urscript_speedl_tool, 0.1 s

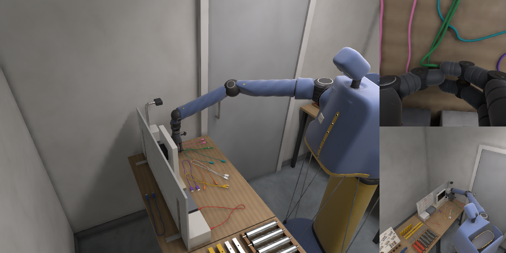R -137 1363 1676, 0 100 -1, 43 -1 -90, 0, tips 0 -8 159, 15 5 160, -15 5 161. Base. Camera 1389, -2 56 83, 100 3 0

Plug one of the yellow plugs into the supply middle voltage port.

speedl(in_tool([-0.026, -0.016, 0.051, 0.00, 0.00, 0.00]), a=5)
rq_move(254)
set_thumb([0.000, 0.000, 0.000])
set_index([0.000, 0.000, 0.000])
set_middle([0.000, 0.000, 0.000])
set_base([0.000, 0.000, 0.00])
